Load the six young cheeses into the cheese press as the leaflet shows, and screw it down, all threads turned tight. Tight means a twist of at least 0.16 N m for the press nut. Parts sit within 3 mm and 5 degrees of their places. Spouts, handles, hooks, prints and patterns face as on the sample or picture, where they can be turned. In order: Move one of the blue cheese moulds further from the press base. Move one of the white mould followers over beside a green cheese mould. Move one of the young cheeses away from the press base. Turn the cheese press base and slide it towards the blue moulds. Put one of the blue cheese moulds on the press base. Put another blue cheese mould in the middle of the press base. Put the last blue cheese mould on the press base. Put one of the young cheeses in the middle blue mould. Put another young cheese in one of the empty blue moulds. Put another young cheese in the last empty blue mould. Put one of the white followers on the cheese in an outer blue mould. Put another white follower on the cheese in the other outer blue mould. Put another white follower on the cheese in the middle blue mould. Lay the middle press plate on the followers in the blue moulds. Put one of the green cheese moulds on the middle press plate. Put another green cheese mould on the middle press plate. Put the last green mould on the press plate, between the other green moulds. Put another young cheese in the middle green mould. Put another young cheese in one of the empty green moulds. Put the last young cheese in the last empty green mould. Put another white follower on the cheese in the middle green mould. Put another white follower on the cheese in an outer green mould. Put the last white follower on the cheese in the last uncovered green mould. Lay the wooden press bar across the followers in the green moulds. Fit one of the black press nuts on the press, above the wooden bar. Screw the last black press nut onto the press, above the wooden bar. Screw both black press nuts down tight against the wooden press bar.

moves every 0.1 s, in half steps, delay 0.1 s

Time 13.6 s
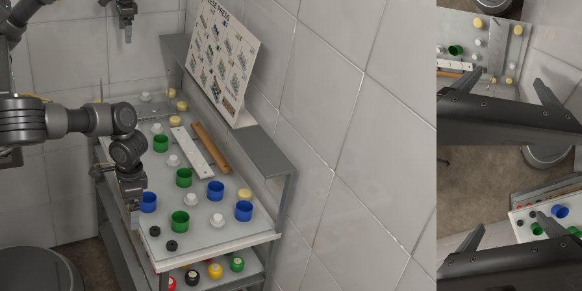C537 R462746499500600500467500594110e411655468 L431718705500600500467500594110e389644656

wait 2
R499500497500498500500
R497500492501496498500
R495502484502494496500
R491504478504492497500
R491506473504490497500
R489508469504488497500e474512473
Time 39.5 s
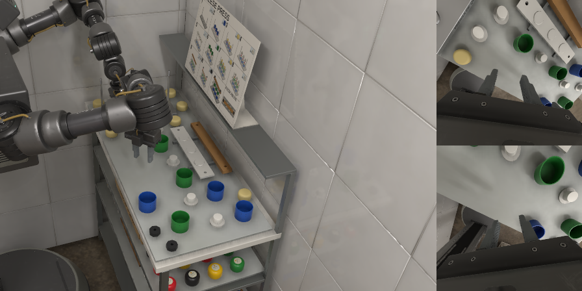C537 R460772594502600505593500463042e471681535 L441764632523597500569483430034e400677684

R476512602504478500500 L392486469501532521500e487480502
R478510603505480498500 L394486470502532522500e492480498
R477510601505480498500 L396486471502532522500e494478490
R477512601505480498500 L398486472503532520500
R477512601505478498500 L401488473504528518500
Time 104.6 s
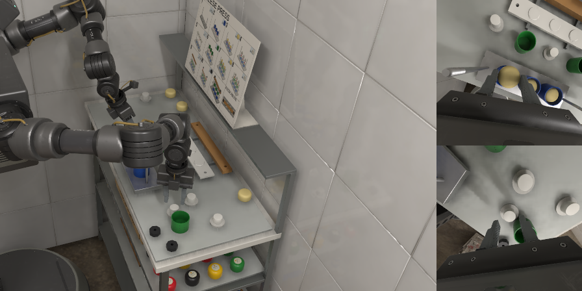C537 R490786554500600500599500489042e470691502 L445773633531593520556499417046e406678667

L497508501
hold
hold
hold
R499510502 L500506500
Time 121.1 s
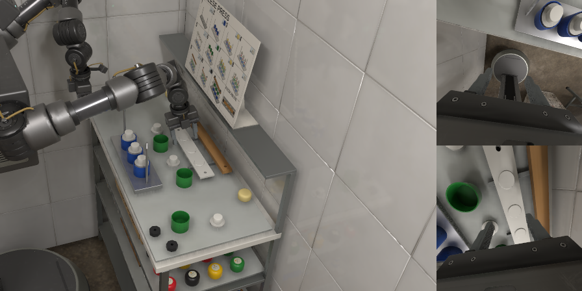C537 R498784633518598508590480539069e464692574 L403759636500600500541500409069e388661688

R513526505501496498500
R504514502
hold
hold
hold
R502508501
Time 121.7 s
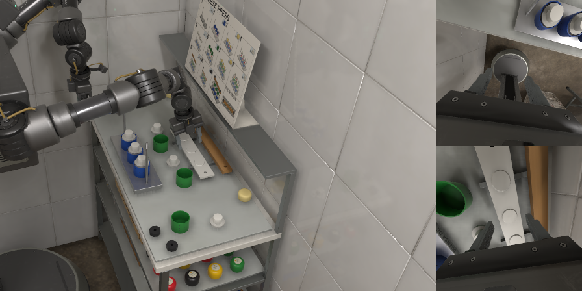C537 R500787633519598508589479540069e464695575 L403759636500600500541500409069e388661688

R504520502
R506534501
R508540502e503538508
R505536503e503540506
R504524502e504532502
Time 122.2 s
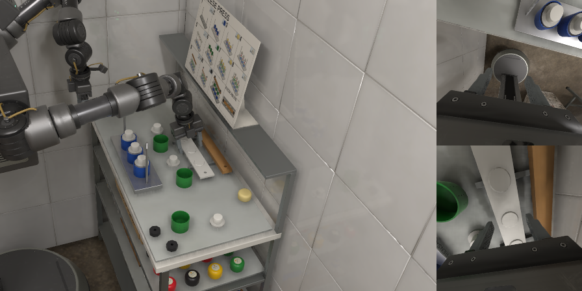C537 R501794634519598508589479540069e465702576 L403759636500600500541500409069e388661688

R503510499e502516501
Re501504498
hold
R500498500500500500476
hold
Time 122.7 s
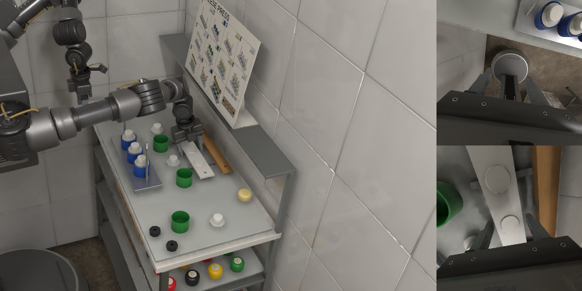C537 R501797634519598508589479540069e465704576 L403759636500600500541500409069e387661688

hold
hold
hold
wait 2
R498492499
R496480500
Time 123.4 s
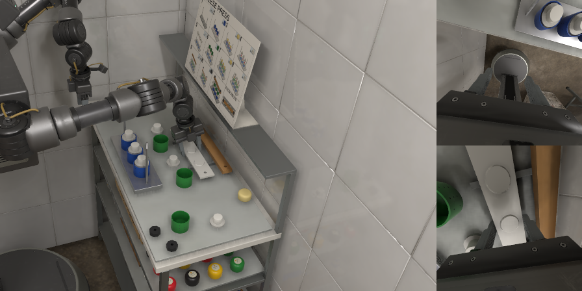C537 R501796634519598508589479540055e465703576 L403759636500600500541500409069e387661688

R485462494
R470448489
R454432480
R442422477
R432418474500502500500
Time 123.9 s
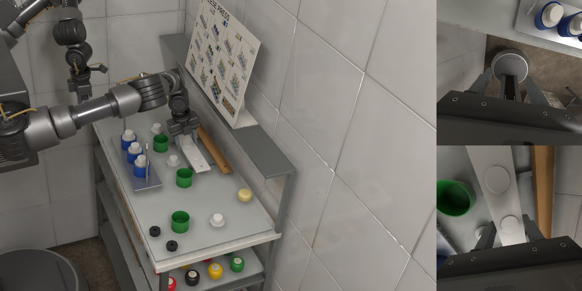C537 R494784631519598508589479540055e466691569 L403759636500600500541500409069e387661689

R428418474
R426420473
R426420473499500502500
R427422471
R427422471e474426473
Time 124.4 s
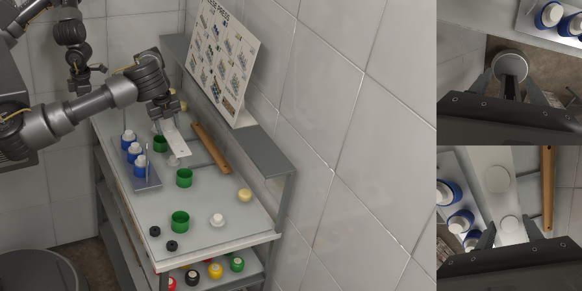C537 R476764624520598509589478539055e464676560 L403759636500600500541500409069e387661689

R424424472e465418477
R422428473e464424479
R426442473e472444481
R436458476
R454484480
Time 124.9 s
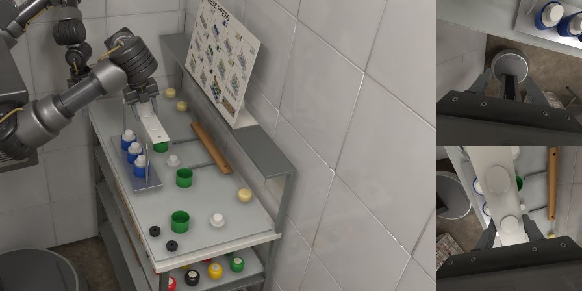C537 R458747617520598509589478539055e457659554 L403759636500600500541500409069e388661689

R466504487
R480518494
R489518499
R496512500
R498504499
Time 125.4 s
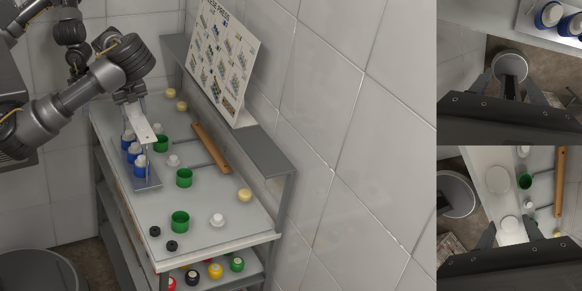C537 R452749615519598508590479539055e457660555 L403759636500600500541500409069e388661688

hold
hold
R500500500
R500504500
R500508500
R500510500
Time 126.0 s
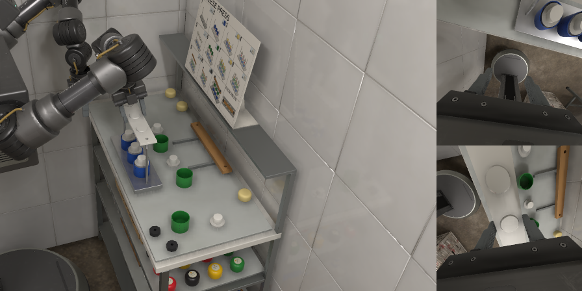C537 R452750615519598508590479539055e458661555 L403759636500600500541500409069e388661688

R500510500
R500510500
R498508499
hold
hold
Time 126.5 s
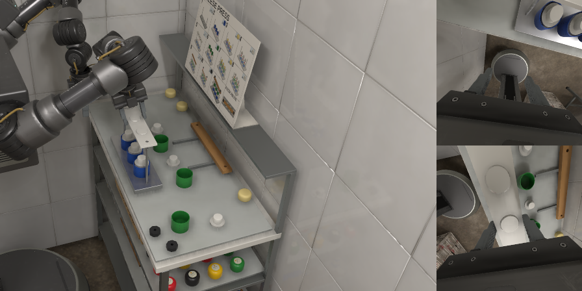C537 R452752615519598508590479539055e458662556 L403759636500600500541500409069e388661688

hold
R500512500
R500526500
R500550500
R500570500
R500578500
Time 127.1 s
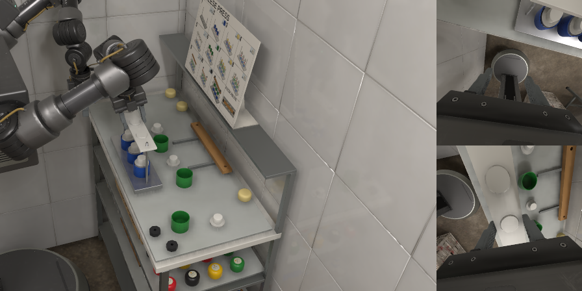C537 R452760615519598508590479539055e461669559 L403759636500600500541500409069e388661688

R500572500e516546522
R498560499e511538517
R498548499e509532514
R498532499
R500520500500500500510
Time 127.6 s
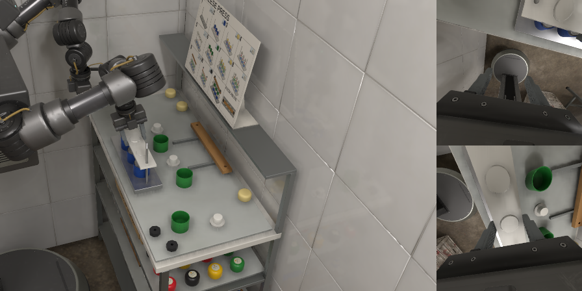C537 R452776615519598508590479539055e464679563 L403759636500600500541500409069e387661688

hold
hold
hold
R500498500 L501500498
R500488500 L504502493
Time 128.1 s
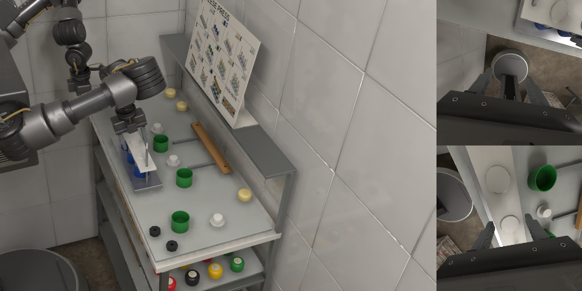C537 R452778615519598508590479539065e465679564 L403759636500600500541500409069e387661688

R501476498 L508508484500502500500
R507460486 L518522466500508500500
R516452470 L530536450500516500500
R533456445498500504500 L548540446500524500500
R548466421497500505504 L566536451500532500500e543528443
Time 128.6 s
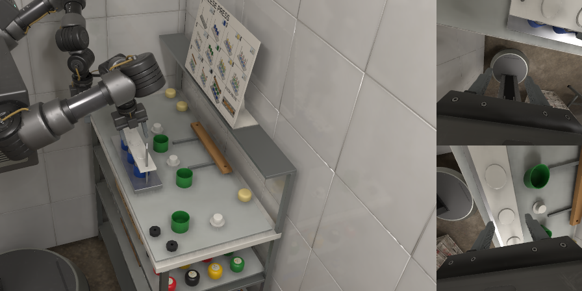C537 R454769611519598508589479540065e465673554 L408764628500600500533500406069e396667679

R555482407498500508500 L580524467500538500500
R556494405498500508500 L588510483499540497500
R557502403496500507500e511510388 L591504498499540497500
R557506403495500506500e504512396 L590502509499538497500
R556510401495500509500e499518398 L592502518499538497500
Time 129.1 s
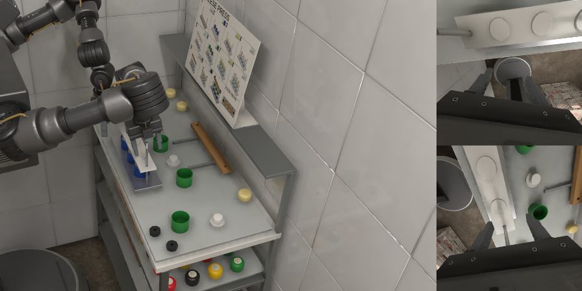C537 R468766587513599506591486540069e469675525 L429769622500600500500500400069e402671670

R558510402495500509500 L590502526499540497500
R558510402496500507500 L588504534500540496500
R557512403496500507500 L586508538500538496500
R554516404496500507500 L586510542498538495500
R555520407496500507500 L586514542497538492500
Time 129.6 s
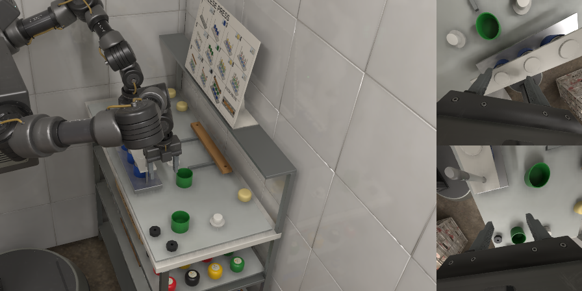C537 R483769562505600503591494540069e467681501 L452770630502600499467500406069e405675665

R554528409495500506500e488520449 L583522541495536488500
R550538418495500504500 L575532537493532487500e516546513
R539546434496500503500 L559546530493524487500
R524550458 L539552520494514490500
R514542478 L518544509e509542514
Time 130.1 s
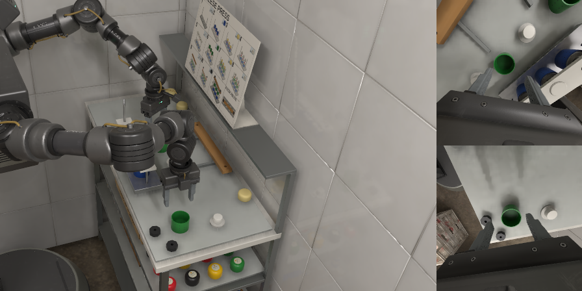C537 R495779541500600500591500541069e465688492 L471778639509599493442500418069e409686667

R504528493500500500500 L505528503499502497500e505532512
R500512500 L500512500e503518508
hold
hold
hold
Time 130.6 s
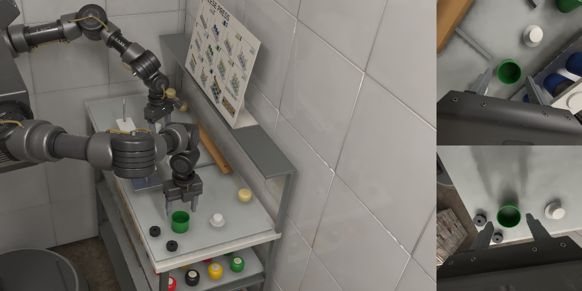C537 R496784540500600500591500541069e466690492 L472783640511599492441500419069e410690668

hold
L500510500
L498520499
L498534499
L498538499
L500532500
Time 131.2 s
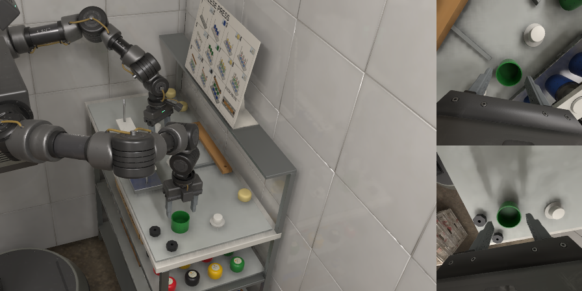C537 R496784540500600500591500541069e466690492 L472788640511599492441500419069e411694668

L499522502
L499510502
R498500499
hold
L500500500500500500484
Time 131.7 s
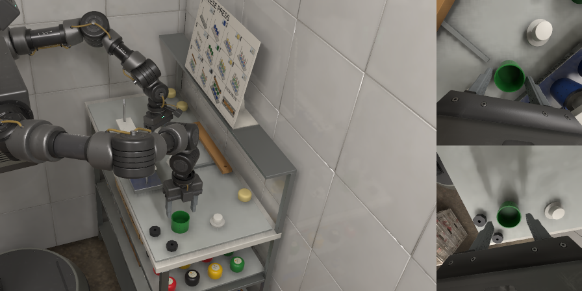C537 R496784540500600500591500541069e466690492 L472792640511599492441500419069e411696668

hold
hold
hold
L498494499
L498482499500500500496
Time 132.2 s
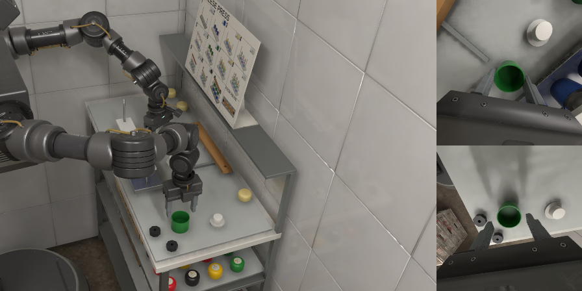C537 R496784540500600500591500541069e466690492 L472792640511599492441500419057e411696668

L498462499
L497438501
L489418499
L478404495
L463406490
